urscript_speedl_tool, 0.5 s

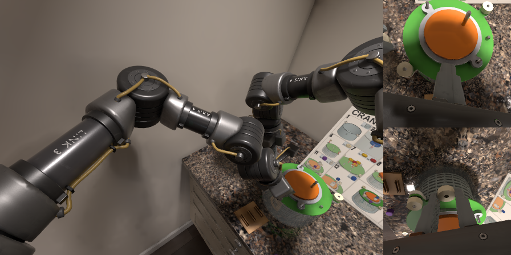R 289 536 401, 26 94 -22, 66 -1 75, 24. L 281 515 284, 62 77 17, 26 0 -97, 0. Base. Camera 675, 0 69 72, 100 0 0

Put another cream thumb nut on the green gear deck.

speedl(in_tool([-0.143, 0.058, -0.010, -0.60, 0.01, -1.68]), a=5) # right
rq_move(255) # right
speedl(in_tool([0.000, 0.000, 0.000, 0.00, 0.00, 0.00]), a=5) # left
rq_move(254) # left
set_base([0.000, 0.000, 0.000])
